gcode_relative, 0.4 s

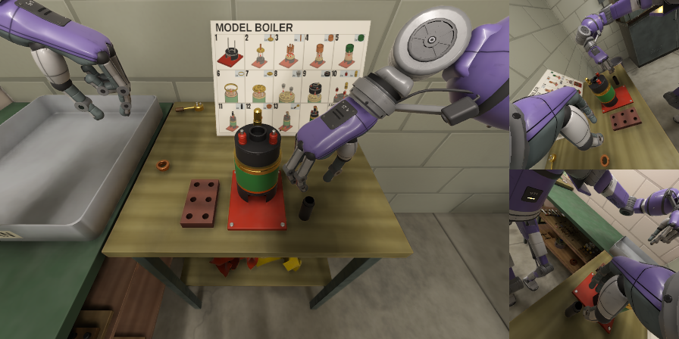R 420 -107 126, 0 0 -100, -27 96 0, 35, tips 15 22 124, 24 71 125, 6 72 125, -10 40 65. L 472 224 232, 0 0 -100, -26 97 0, 12, tips 15 -28 124, 15 -66 125, 7 -44 74, -10 -40 66. Base. Head 0 48. Camera 187 0 410, 67 0 -74, 0 -100 0

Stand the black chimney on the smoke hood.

T1 G91 G1 X-1.4 Y-2.2 Z-27.1 A0.0 B-0.1 C-3.8 S33.7
T1 M100 (thumb) -1.0 3.6 -0.1
T1 M100 (index) 0.0 0.5 0.0
T1 M100 (middle) 0.0 -2.7 -0.2
T1 M100 (ring) 0.0 0.0 -0.2
T2 G91 G1 X0.0 Y0.0 Z0.0 A0.0 B0.0 C0.0 S12.0
